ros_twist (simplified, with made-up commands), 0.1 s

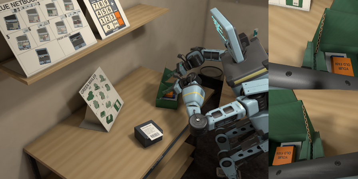R 546 -139 129, 83 3 -56, 5 -100 2, 2. L 564 65 125, 81 -15 -57, -20 -98 -3, 2. Base. Camera 524 1472 1075, 14 -82 -55, -99 -15 -2

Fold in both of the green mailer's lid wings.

right_twist: {linear: {x: -0.010, y: 0.019, z: -0.022}, angular: {x: 0.08, y: -0.30, z: -0.44}}
right_gripper: {position: 0.001}
left_twist: {linear: {x: -0.023, y: -0.016, z: -0.016}, angular: {x: -0.13, y: -0.32, z: 0.47}}
left_gripper: {position: 0.000}
cmd_vel: {linear: {x: 0.000, y: 0.000}, angular: {z: 0.00}}
